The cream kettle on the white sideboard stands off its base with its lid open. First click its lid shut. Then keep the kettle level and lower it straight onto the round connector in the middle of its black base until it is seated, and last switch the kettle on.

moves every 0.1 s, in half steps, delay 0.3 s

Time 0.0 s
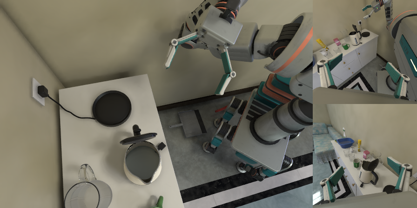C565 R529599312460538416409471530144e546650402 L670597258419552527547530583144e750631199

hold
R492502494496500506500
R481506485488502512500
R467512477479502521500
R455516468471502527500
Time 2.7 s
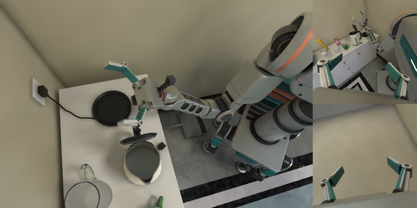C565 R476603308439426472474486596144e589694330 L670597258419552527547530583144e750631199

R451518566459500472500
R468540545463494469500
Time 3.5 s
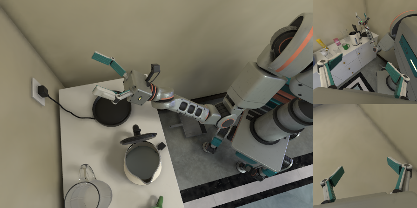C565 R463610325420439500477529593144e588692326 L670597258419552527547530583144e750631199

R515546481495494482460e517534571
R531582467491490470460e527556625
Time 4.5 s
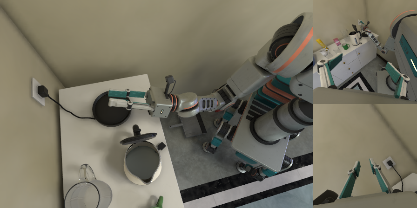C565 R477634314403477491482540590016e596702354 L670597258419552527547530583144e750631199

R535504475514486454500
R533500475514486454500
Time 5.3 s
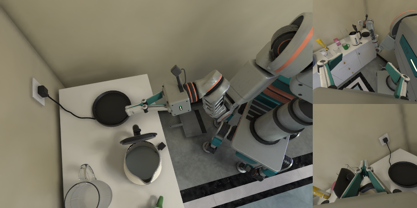C565 R489635306407527477486533593000e586695334 L670597258419552527547530583144e750631199

R510498492507496480500
hold
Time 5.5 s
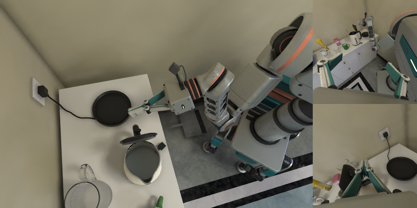C565 R491634304412540475487531594000e584687320 L670597258419552527546530583144e750631199

R500500500502500496500
R500500500
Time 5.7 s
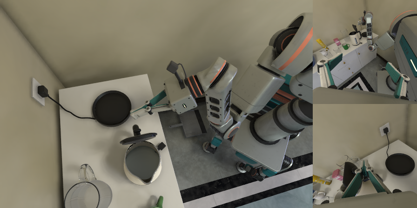C565 R493633302416548474487529595000e582680310 L670597258419552527547530583144e750631199

hold
hold
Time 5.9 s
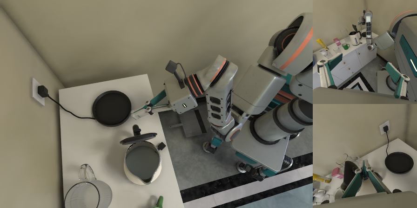C565 R493633302417550474487529595000e582677307 L670597258419552527547530583144e750631199

R505502484
R509506464
R514506443498500498500
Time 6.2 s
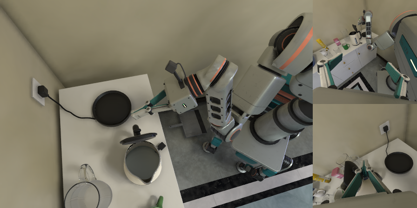C565 R493633302417550474487528595000e582676307 L670597258419552527547530583144e750631199

R517502431496502494500
R517504421492502490500
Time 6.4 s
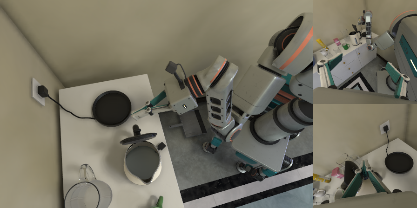C565 R494634301418550474487528595000e582676307 L670597258419552527547530583144e750631199

R517508413491502486500
R517522411491502484500
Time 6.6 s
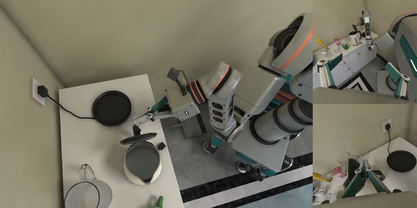C565 R495634296418551474488529595000e584677306 L670597258419552527547530583144e750631199

R517530415491502484500
R515536427493502486500
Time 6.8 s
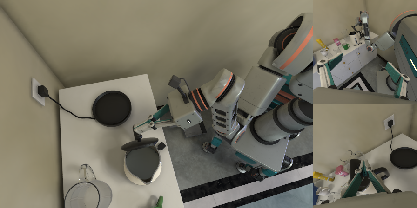C565 R496634289419553474489531594000e586676304 L670597258419552527547530583144e750631199

R510538440492502488500e510510504
R508536454494502492500e501514514
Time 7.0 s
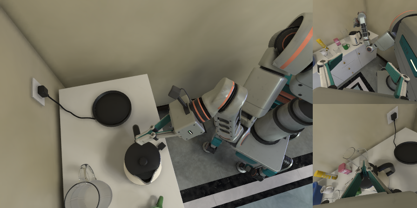C565 R498637279423557473492535593000e589674300 L670597258419552527547530583144e750631199

R505534466496500492500e501514514
R503524478496500494500
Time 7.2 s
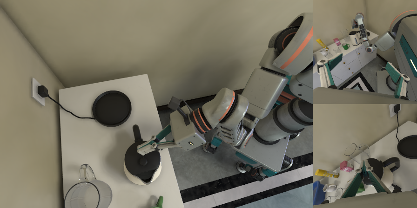C565 R499639275424559472494537593000e591674299 L670597258419552527547530583144e750631199

hold
R500506496
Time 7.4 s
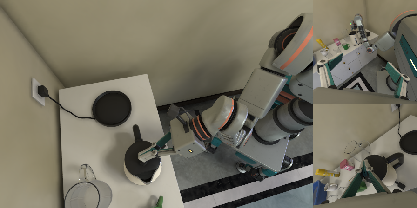C565 R500643270426561472496538592000e591675300 L670597258419552527547530583144e750631199

hold
hold
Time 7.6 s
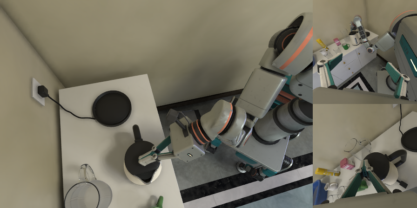C565 R500645269427562471497539592000e591676301 L670597258419552527547530583144e750631199

R501488522498504502500
R504476550494510504510
R509482586492514506509e497520522
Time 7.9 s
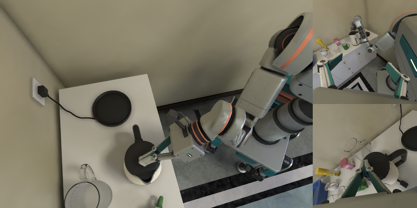C565 R500645269427562471497539592000e591676301 L670597258419552527547530583144e750631199

R514504607490516506527e498544548
R516538615492516504500e499568582
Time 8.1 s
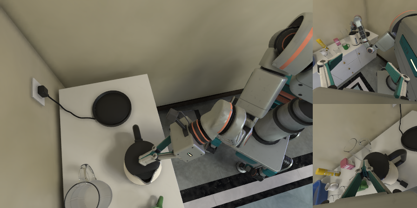C565 R500644271426561472498540592000e591676301 L670597258419552527547530583144e750631199

R514562609492514504538e506580604
R514580599494512502500e513586627
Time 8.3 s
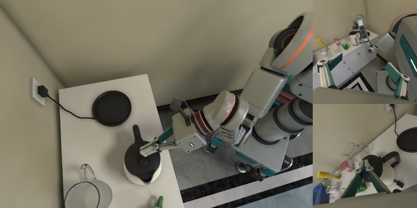C565 R501642278424559473501543590007e592676301 L670597258419552527547530583144e750631199

R511592588496510500532e527584635
R505604572496510500500e543576640
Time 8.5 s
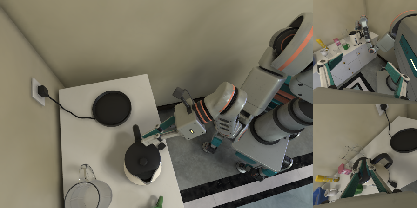C565 R502646288422557475505545589019e591682307 L670597258419552527547530583144e750631199

R500610556496508500505
R495602532498506500500
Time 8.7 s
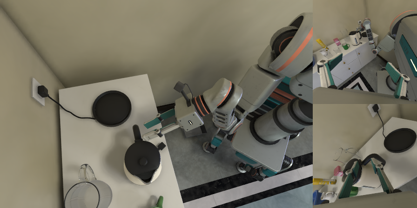C565 R504653297421556477507547588050e592689318 L670597258419552527547530583144e750631199

R491582514498504500500
R494552502
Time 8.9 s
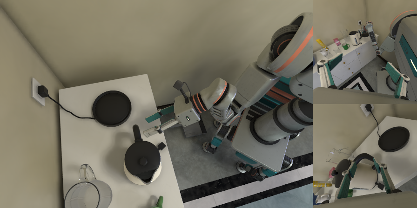C565 R504662303420556478510548587064e595696330 L670597258419552527547530583144e750631199

hold
hold
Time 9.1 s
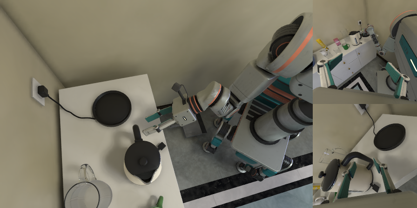C565 R503670305420556479511549587064e599701341 L670597258419552527547530583144e750631199

R500502500
hold
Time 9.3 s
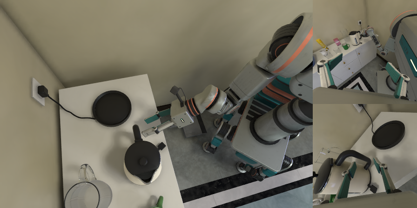C565 R503675306419555480512549586064e602703348 L670597258419552527547530583144e750631199

hold
R478510495
R456520488
R441528486
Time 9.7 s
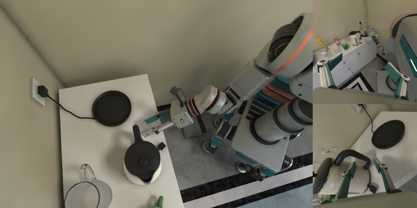C565 R503675306419555479512549586064e602703348 L670597258419552527547530583144e750631199

R441528486
R448524488
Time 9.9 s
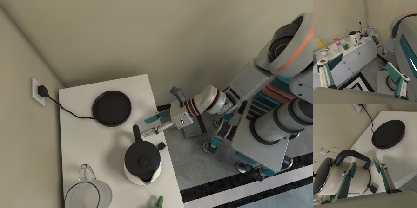C565 R501676305419555480512549586064e600703349 L670597258419552527547530583144e750631199

R456520490
R472514493
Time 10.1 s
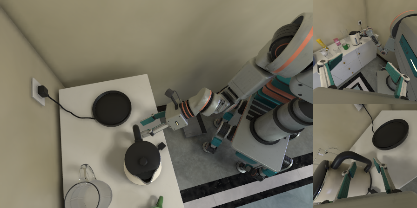C565 R497678304419556480512549587064e598702349 L670597258419552527547530583144e750631199

hold
hold
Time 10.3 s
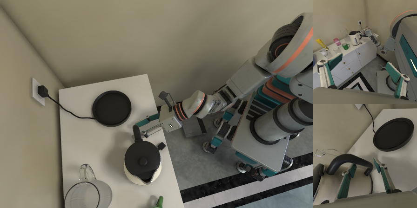C565 R492680303419556480512549587064e595702351 L670597258419552527547530583144e750631199

R500500500500500500480
hold
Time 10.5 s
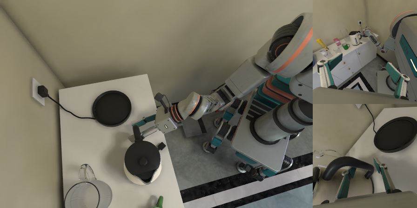C565 R489682302419556480512549586064e593701352 L670597258419552527547530583144e750631199

hold
hold
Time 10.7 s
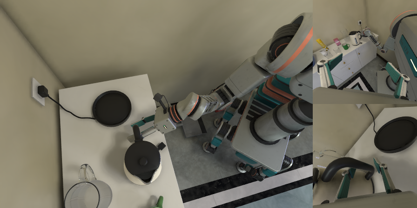C565 R489682302419556480512549586064e593701352 L670597258419552527547530583144e750631199

hold
hold
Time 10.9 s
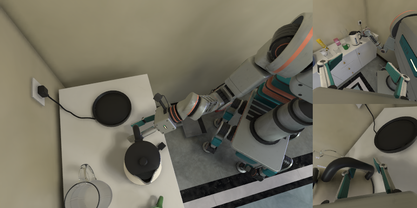C565 R489682302419556480512549586058e593701352 L670597258419552527547530583144e750631199

R500500500
R500488500496500500496
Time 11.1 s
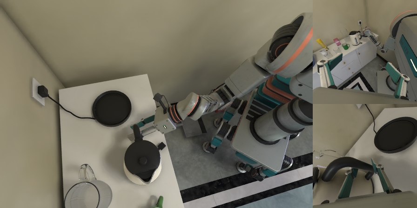C565 R489682302419556480512548587047e593701352 L670597258419552527547530583144e750631199

R500474500
R500460500
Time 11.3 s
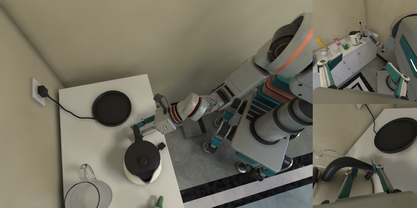C565 R489682302419556481512547587047e593701351 L670597258419552527547530583144e750631199

R500448500
R502444498
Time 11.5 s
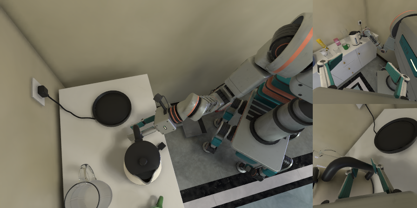C565 R489682302419556481512547588047e593701351 L670597258419552527547530583144e750631199

R506444498
R506460498486500497500
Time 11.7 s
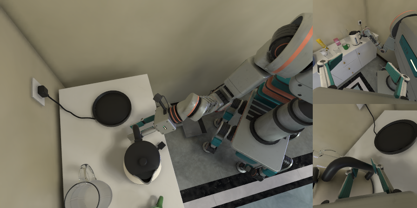C565 R488680302419556482512545589047e592701350 L670597258419552527547530583144e750631199

R506474500
R504488500
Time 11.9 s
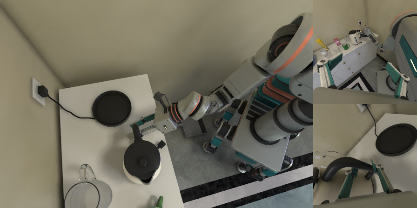C565 R488676302419556483512545589047e590700347 L670597258419552527547530583144e750631199

hold
hold
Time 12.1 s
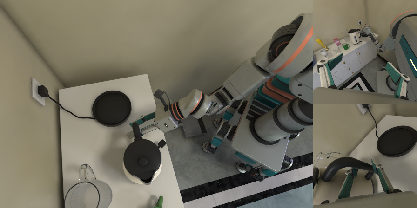C565 R488672302419556482512545588047e589699345 L670597258419552527547530583144e750631199

R500492506
R495490516488500498500
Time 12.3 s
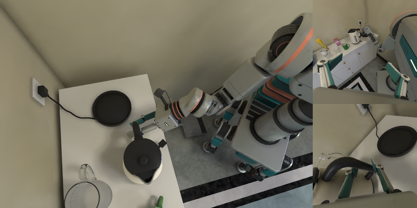C565 R488672302419556482512546588047e588698344 L670597258419552527547530583144e750631199

R489488528486502497500e498500502
R485488537486502497500e494498506
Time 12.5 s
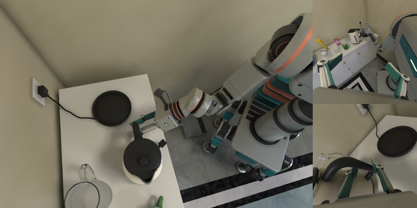C565 R488672302419556482512546588047e588698344 L670597258419552527547530583144e750631199

R478486549e490498510
R474486559488504498500e483496515
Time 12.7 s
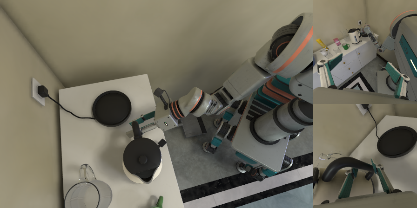C565 R488672303419556481512546588047e588698345 L670597258419552527547530583144e750631199

R467486571e479494521
R463486579490506498500e475494527
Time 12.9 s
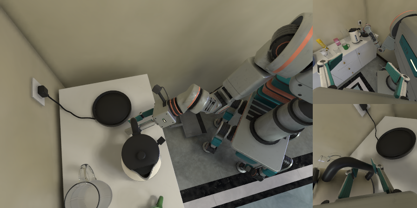C565 R486671307419556481512548587047e587698347 L670597258419552527547530583144e750631199

R456486592492506498500e471492533
R452488600492506498500e470490539
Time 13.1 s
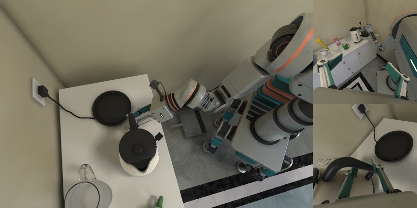C565 R484671311419556481513548587047e586698348 L670597258419552527547530583144e750631199

R448490606492506498500e470490543
R448490608490508498500e472488547
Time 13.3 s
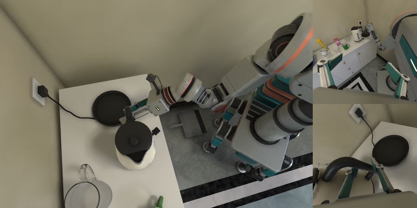C565 R480670317419556482514548587047e584698351 L670597258419552527547530583144e750631199

R448494608e474488547
R450496608492506500500e476488549
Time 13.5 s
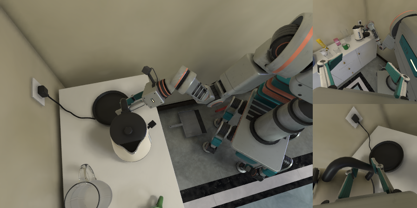C565 R475670328419556484516548587047e580696357 L670597258419552527547530583144e750631199

R452500602492506500500e480488545
R456500594492506500500e482488541
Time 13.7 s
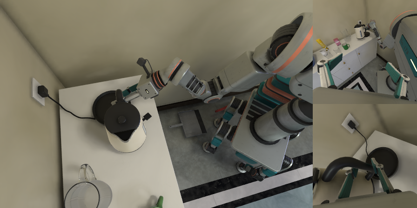C565 R471669334419556485517548586047e578696359 L670597258419552527547530583144e750631199

R461500581490506498500e485490533
R467500571e485490529
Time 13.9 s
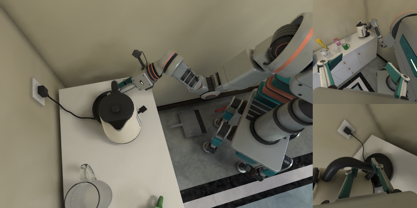C565 R465670346418556486518547586047e575694366 L670597258419552527547530583144e750631199

R474500559490504500500e489492524
R478498549490504500500e491494518
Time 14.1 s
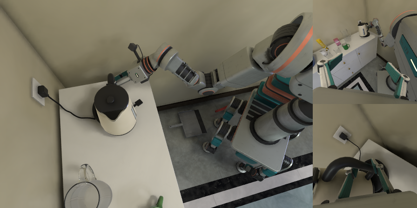C565 R462671352418556488519547586047e575693368 L670597258419552527547530583144e750631199

R484496539e494494512
R489494530e494496508
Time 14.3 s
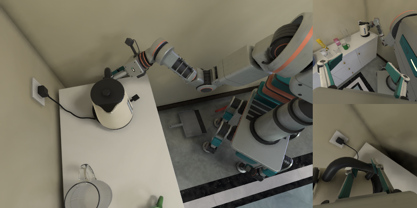C565 R458672360418557489521547586047e573692373 L670597258419552527547530583144e750631199

R495496516e498498502
Re498500498
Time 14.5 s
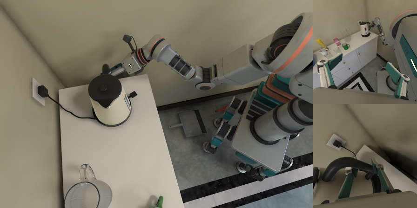C565 R456672363418556489521547586047e572692374 L670597258419552527547530583144e750631199

hold
hold
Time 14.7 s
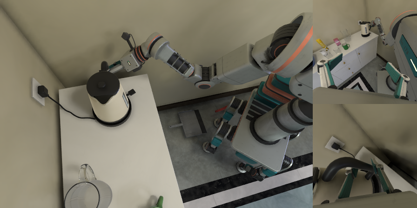C565 R455672366418556490522547585047e572691375 L670597258419552527547530583144e750631199

hold
hold
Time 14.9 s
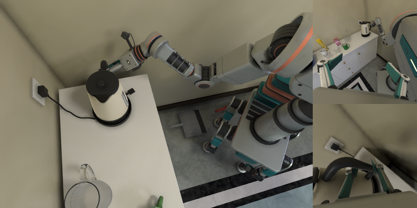C565 R454673367418556490522547585047e572691376 L670597258419552527547530583144e750631199

R504488498
hold
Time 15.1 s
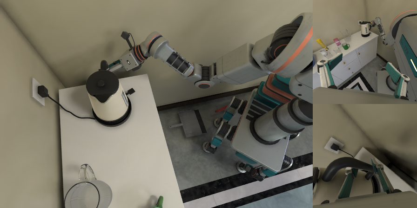C565 R454673367418556490522547585047e572691376 L670597258419552527547530583144e750631199

hold
hold
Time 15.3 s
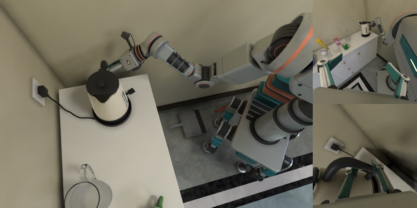C565 R454673367418556490522547585047e572691376 L670597258419552527547530583144e750631199

hold
R504502500
